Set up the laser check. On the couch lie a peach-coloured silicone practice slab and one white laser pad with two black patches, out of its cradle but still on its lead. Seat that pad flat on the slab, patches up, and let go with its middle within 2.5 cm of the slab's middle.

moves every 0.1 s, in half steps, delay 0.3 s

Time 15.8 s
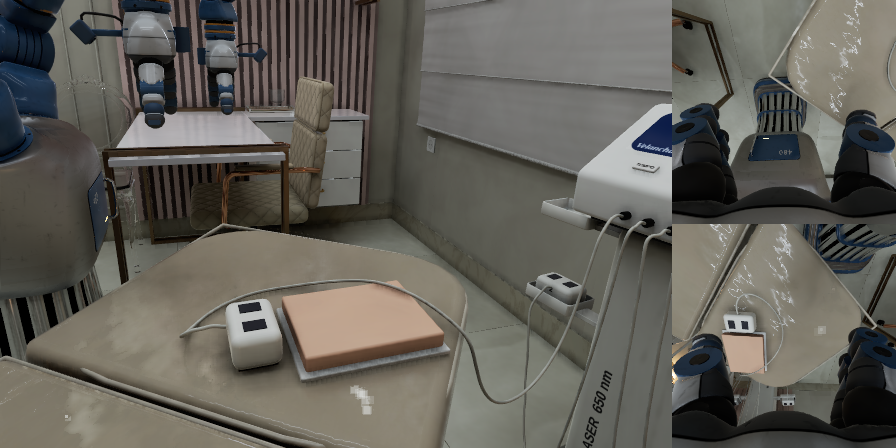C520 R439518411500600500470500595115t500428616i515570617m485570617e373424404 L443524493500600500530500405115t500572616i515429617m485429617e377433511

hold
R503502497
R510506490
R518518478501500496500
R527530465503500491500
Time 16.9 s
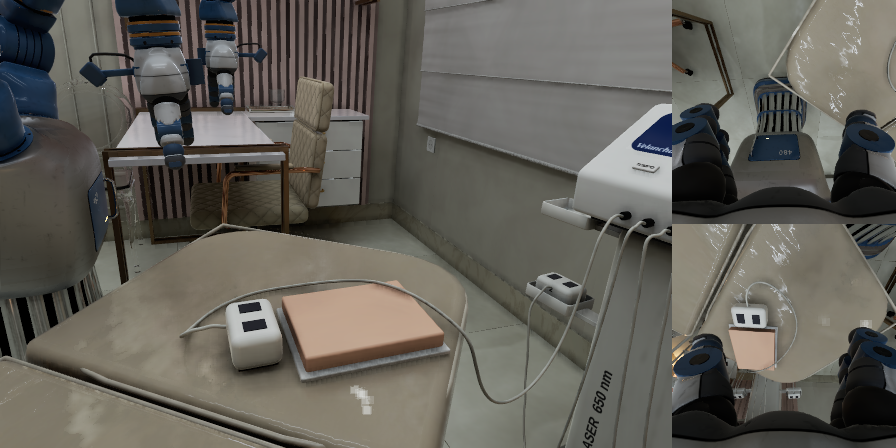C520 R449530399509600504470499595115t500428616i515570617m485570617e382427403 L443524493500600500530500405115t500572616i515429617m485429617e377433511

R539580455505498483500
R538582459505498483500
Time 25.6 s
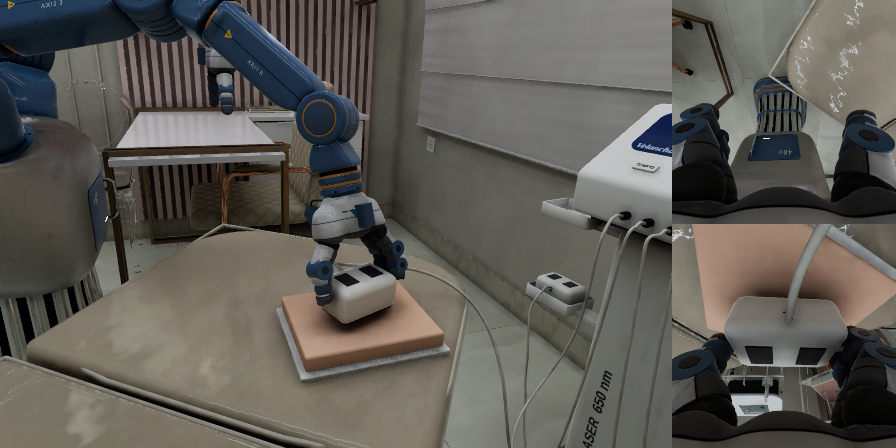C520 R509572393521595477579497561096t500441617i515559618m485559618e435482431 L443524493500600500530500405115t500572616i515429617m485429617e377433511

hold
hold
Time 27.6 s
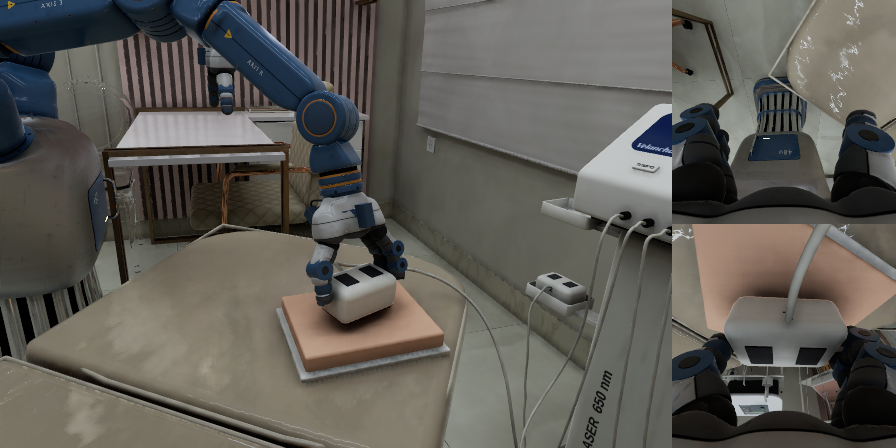C520 R509572393521595477579497561096t500441617i515559618m485559618e435482431 L443524493500600500530500405115t500572616i515429617m485429617e377433511

hold
hold
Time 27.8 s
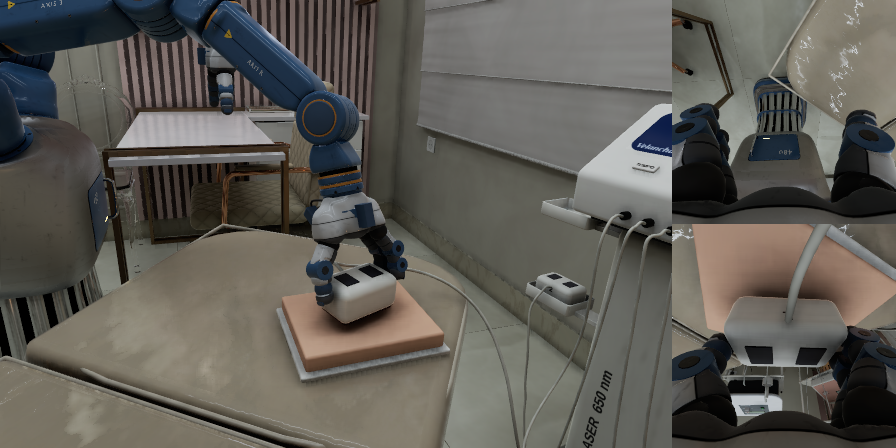C520 R509572393521595477579497561096t500441617i515559618m485559618e435482431 L443524493500600500530500405115t500572616i515429617m485429617e377433511

R500502500
R500506500
R499508499
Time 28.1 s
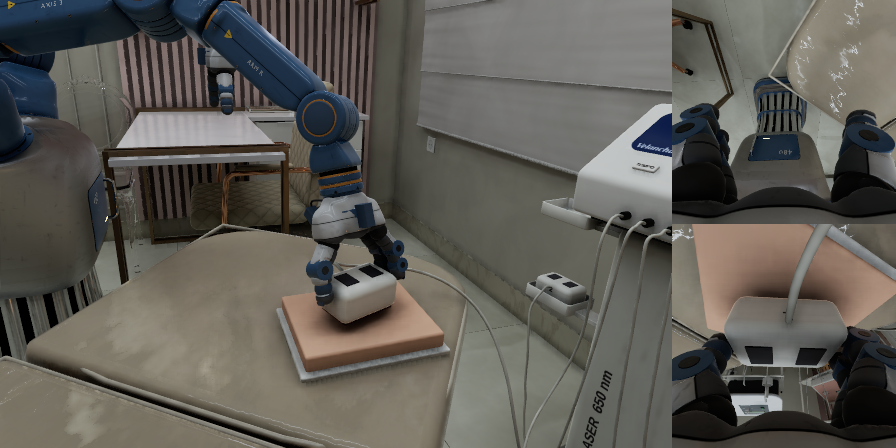C520 R509572393521595477579497561096t500441617i515559618m484559618e435482431 L443524493500600500530500405115t500572616i515429617m485429617e377433511

R499506499
R500506500
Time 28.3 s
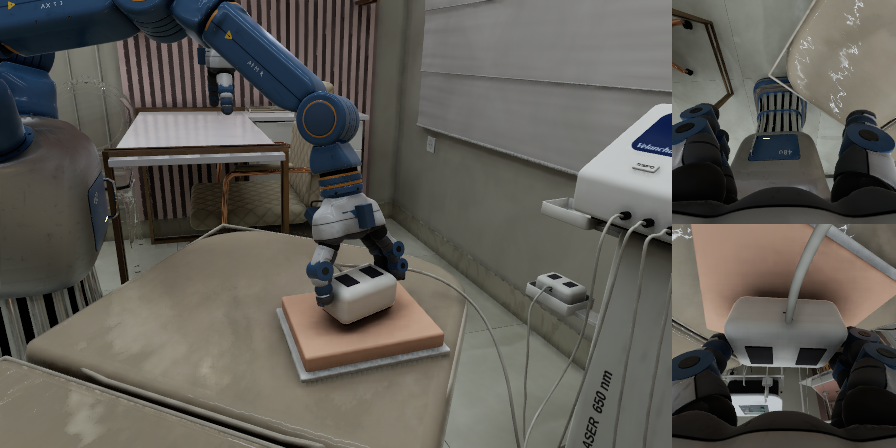C520 R509573393521595477579497561096t500441617i515559618m484559618e435483431 L443524493500600500530500405115t500572616i515429617m485429617e377433511

R500506500
R499508501
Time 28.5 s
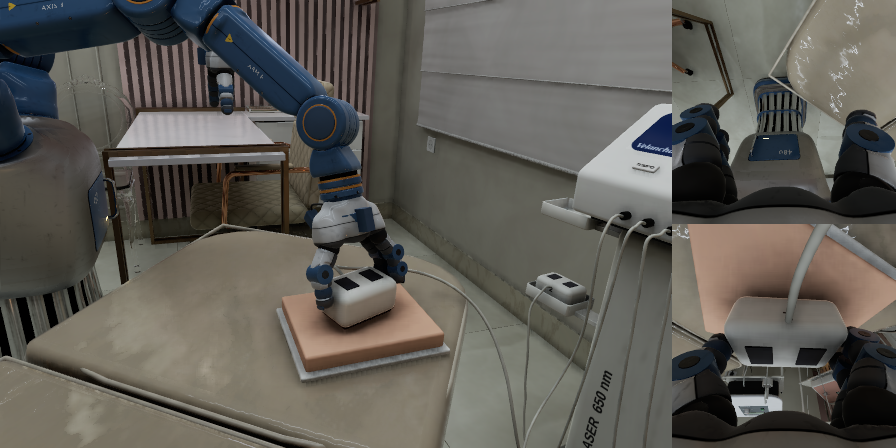C520 R509574393521595477579497561096t500441617i515559618m484559618e435483431 L443524493500600500530500405115t500572616i515429617m485429617e377433511

R497510500
R500498500
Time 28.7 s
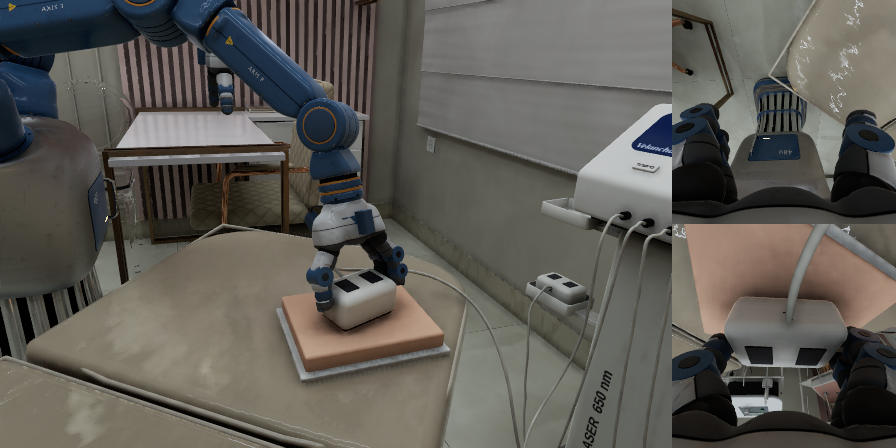C520 R510574393521595477579497561096t500441617i515559618m484559618e435484431 L443523493500600500530500405115t500572616i515429617m485429617e377433511

hold
hold
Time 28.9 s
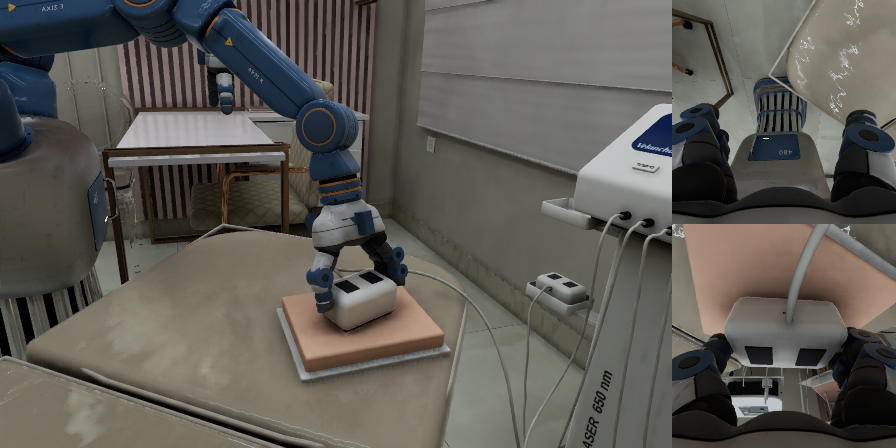C520 R510575393522595477579497561096t500441617i514559618m484559618e436484431 L443523493500600500530500405115t500572616i515429617m485429617e377433511

R497498500
hold
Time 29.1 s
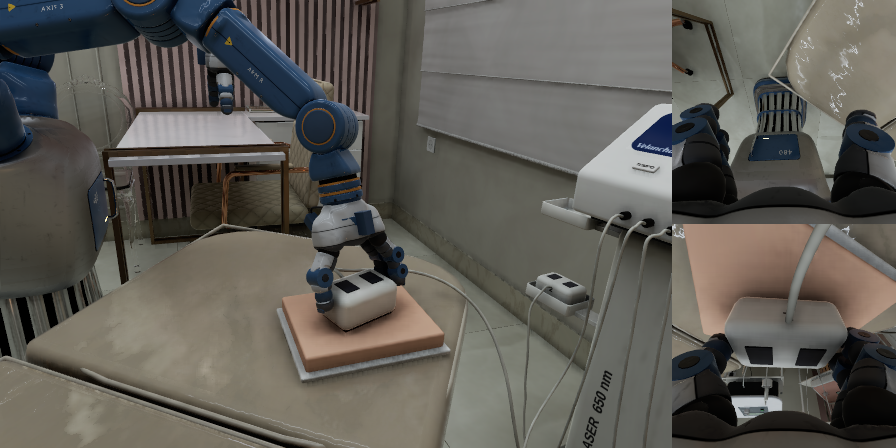C520 R510574393522595477579497561096t500441617i514559618m484559618e435484431 L443524493500600500530500405115t500572616i515429617m485429617e377433511

hold
Rt500507501i501492501m500493501
Rt500502500i500498500m500498500
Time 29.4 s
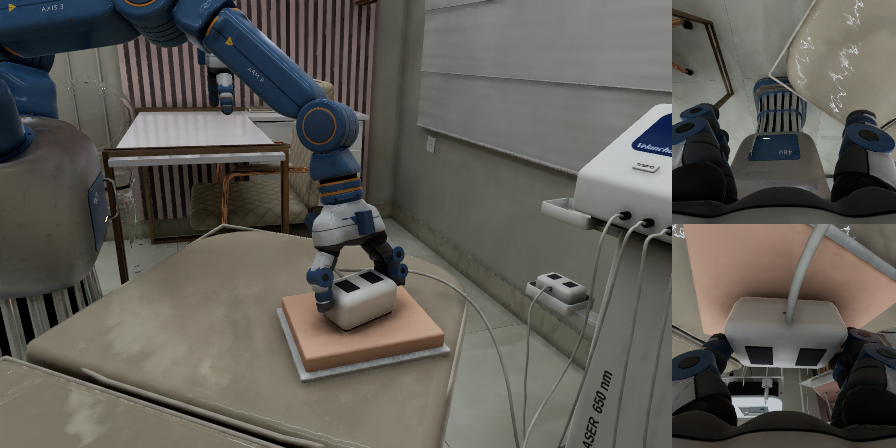C520 R510574393522595477579497561096t500441617i514559618m484559618e435484431 L443524493500600500530500405115t500572616i515429617m485429617e377433511

Rt500499500i500501500m500501500
Rt500499500i500501500m500501500
Rt500498501i500502501m500502501
R500500500t500498501i500502501m500502501
Ri500502500m500502500
Rt500499500i500501500
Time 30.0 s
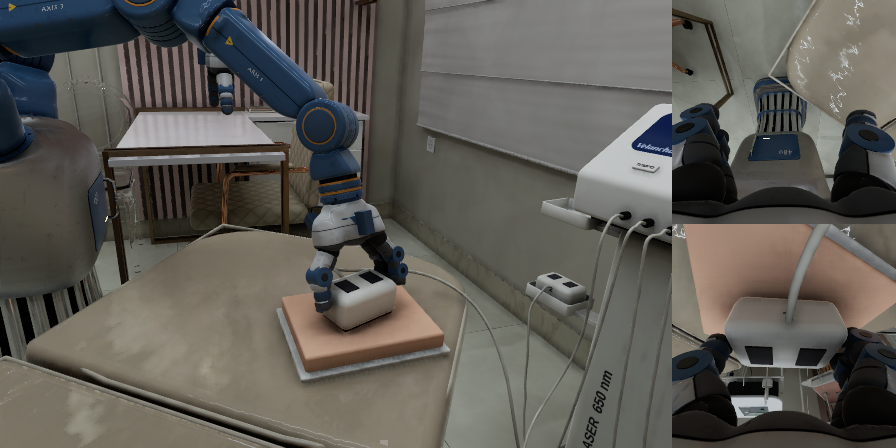C520 R509574393521595477579497561099t500439616i514561618m484561618e435484431 L443523493500600500530500405115t500572616i515429617m485429617e377433511

R497498500t500496500i500504500m500504500
R497488500t500494500i500507500m501507500
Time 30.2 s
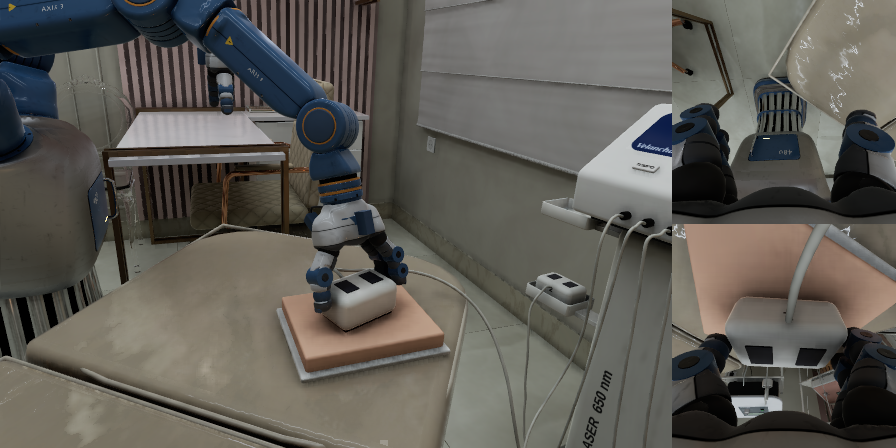C520 R509574393521595477579497561104t500437617i514563618m484563618e435484431 L443523493500600500530500405115t500572616i515429617m485429617e377433511

R497474503
R495454506t500495498i501503499m501504499
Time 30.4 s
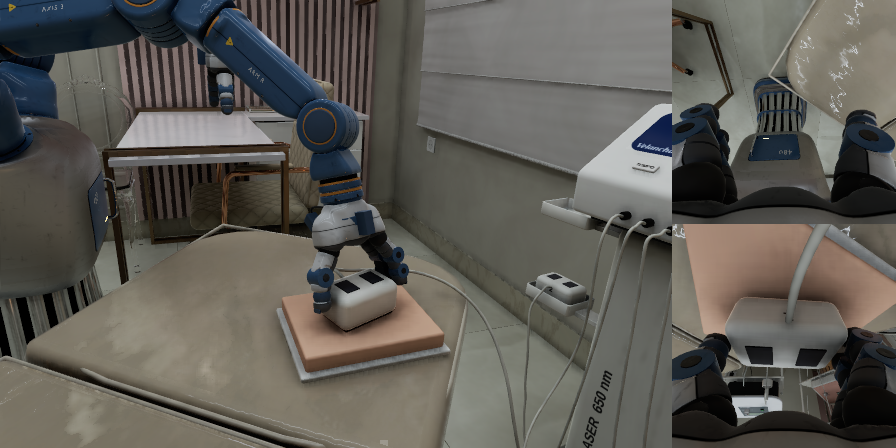C520 R509575393521595477579497561104t500436617i514563618m484563618e436484431 L443524493500600500530500405115t500572616i515429617m485429617e377433511

R492436509t500497499
R489418512
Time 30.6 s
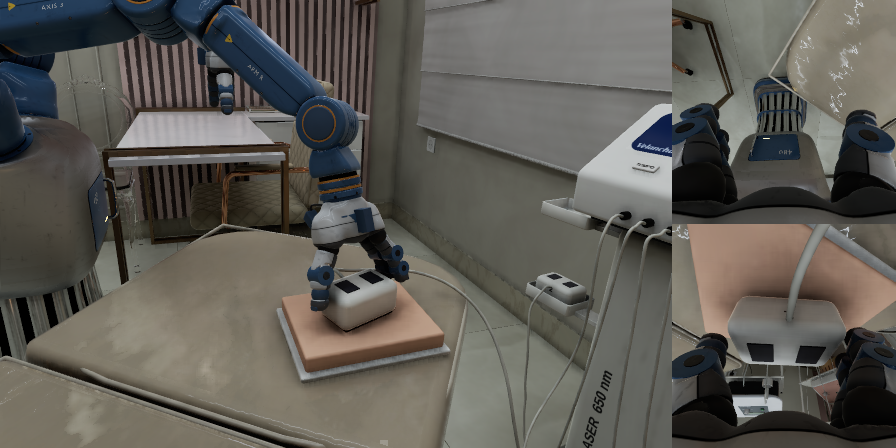C520 R509573393521595477579497561114t500432617i514569618m484568618e435483431 L443524493500600500530500405115t500572616i515429617m485429617e377433511

R488412513i500501500
R489418512i500501500
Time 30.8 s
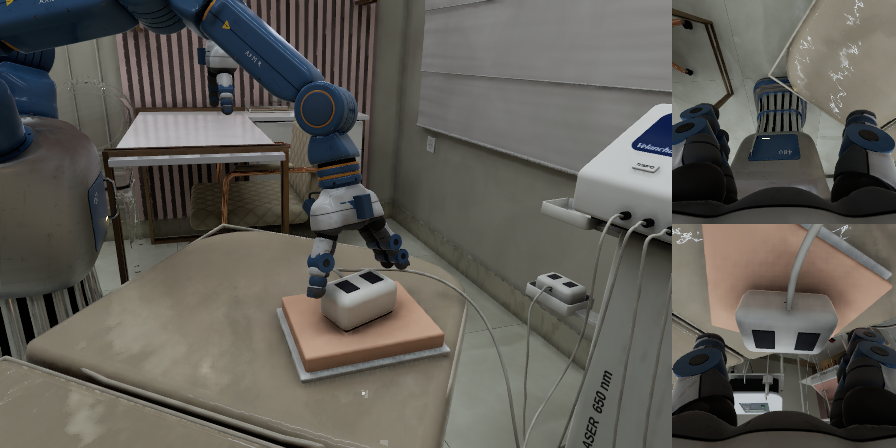C520 R508565394521595477579497561115t500430616i515569618m485570618e434476432 L443524493500600500530500405115t500572616i515429617m485429617e377433511

R490432510
R492454506
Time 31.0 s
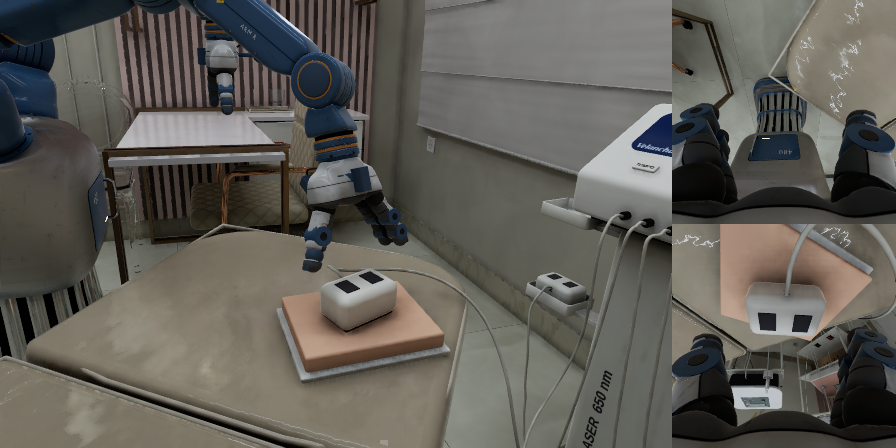C520 R507558396522595477579497561115t500428616i515569617m485570618e432473433 L443524493500600500530500405115t500572616i515429617m485429617e377433511

R496472504
R499488501
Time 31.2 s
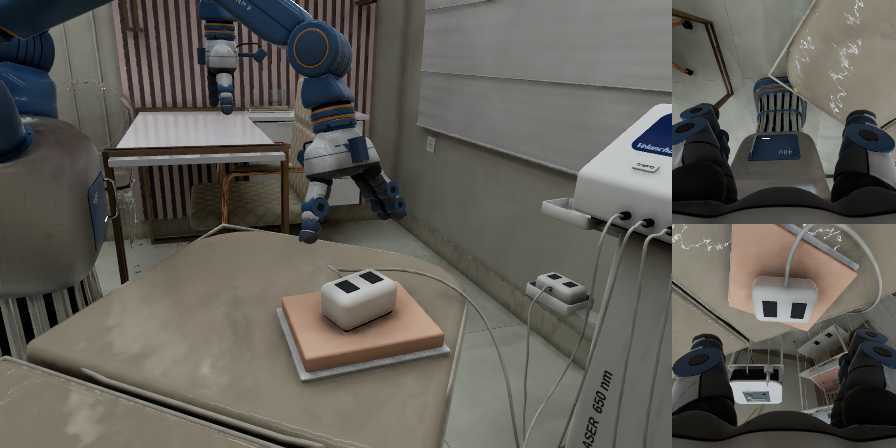C520 R506549397521595477579497561115t500428616i515571617m485570617e430466434 L443523493500600500530500405115t500572616i515429617m485429617e377433511

R500496500
hold
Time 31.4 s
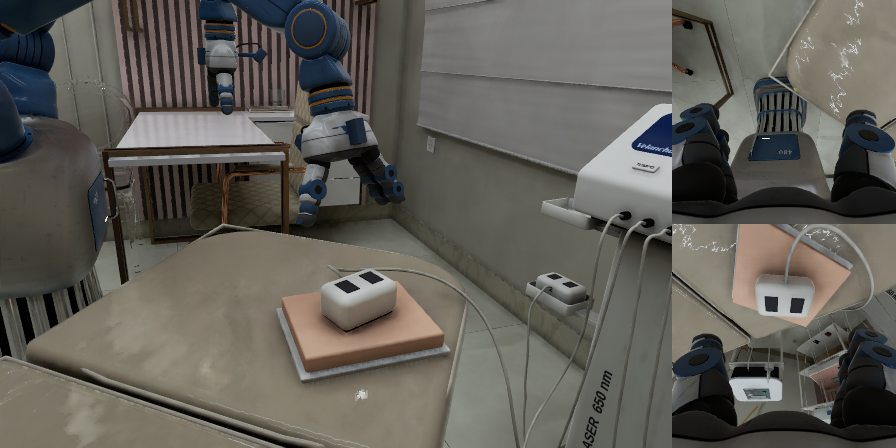C520 R505545398521595477579497561115t500428616i515571617m485570617e427462435 L443524493500600500530500405115t500572616i515429617m485429617e377433511

hold
hold
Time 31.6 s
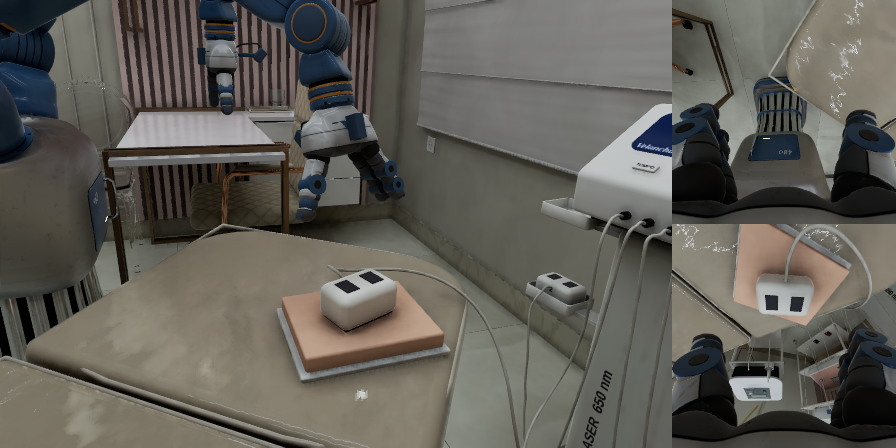C520 R505544398521595477579497561115t500428616i515571617m485570617e427462435 L443524493500600500530500405115t500572616i515429617m485429617e377433511

hold
hold
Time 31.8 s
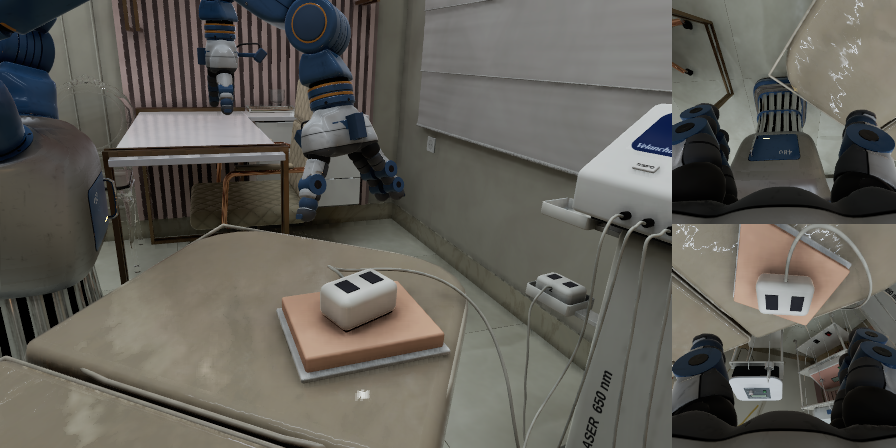C520 R506544398521595477579497561115t500429616i515571617m485570617e427462435 L443524493500600500530500405115t500572616i515429617m485429617e377433511

hold
hold
